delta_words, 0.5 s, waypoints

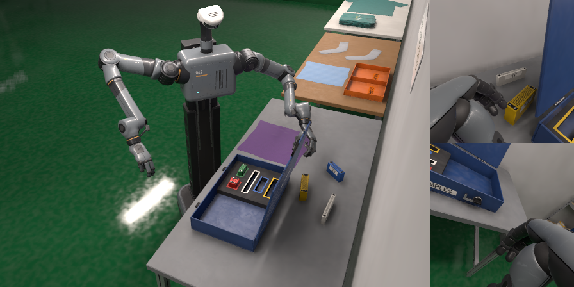R -338 1086 1299, 1 100 -1, 55 -1 -84, 44, tips 17 16 123, 26 77 125, 6 77 124, -13 40 67. L 401 1109 1455, -49 75 -44, -68 0 74, 55, tips 17 -11 124, 27 -83 125, 6 -83 125, -13 -40 67. Base. Camera 1237, -1 59 81, 100 2 0

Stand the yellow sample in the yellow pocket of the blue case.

R down 1 near 1 tipaway 0 open 1t500500500i500500501m500500500r500500500 L right 39 down 50 near 29 tipnear 19 ccw 23 tipleft 17 open 1t500500500i500500500m500500500r500500501 B500500500
